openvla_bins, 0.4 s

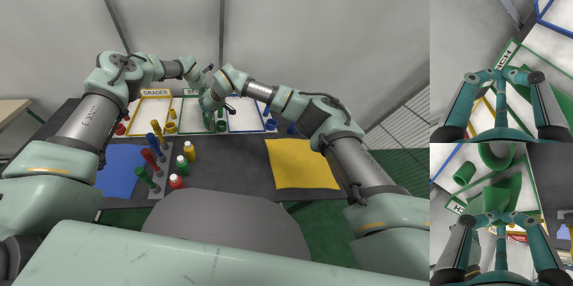R -37 -154 670, -32 18 93, -83 42 -37, 8, tips 0 -12 146, 6 4 143, -14 7 145. L -80 -320 793, 8 -13 99, 90 43 -2, 2, tips 0 11 144, 6 -3 142, -7 -4 143. Base. Head 8 52. Camera 1381, 0 -61 -79

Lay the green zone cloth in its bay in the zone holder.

122 136 138 128 128 128 0 128 128 128 128 128 128 128 128 128 119 133 134 127 128 128 8 128 128 128 128 128 128 128 128 128 128 128 128 128 128
